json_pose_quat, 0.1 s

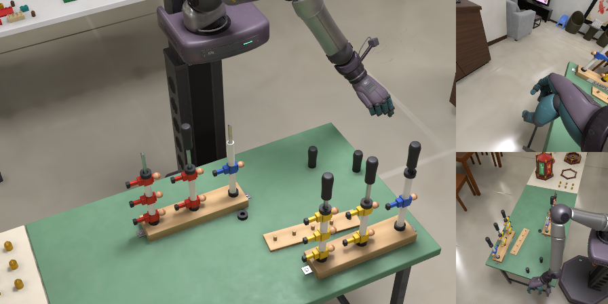R 413 419 104, -7 37 -93, 99 17 0, 26, tips 15 18 124, 15 76 125, 6 43 74, -10 41 65, -21 39 59. Base. Camera 1740 -637 1464, -68 28 -68, 41 91 -4
{"arm": {"position": [0.413, 0.419, 0.104], "rotation": [0.147, -0.633, -0.750, -0.123], "gripper": 0.026, "thumb": [0.015, 0.018, 0.124], "index": [0.015, 0.076, 0.125], "middle": [0.006, 0.043, 0.074], "ring": [-0.010, 0.041, 0.065], "little": [-0.021, 0.039, 0.059]}, "base": [0.000, 0.000, 0.000]}

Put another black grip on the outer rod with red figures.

{"arm": {"rotation": [0.147, -0.632, -0.751, -0.124], "gripper": 0.027, "middle": [0.006, 0.044, 0.074], "ring": [-0.010, 0.041, 0.066]}, "base": [0.028, -0.048, 0.000]}
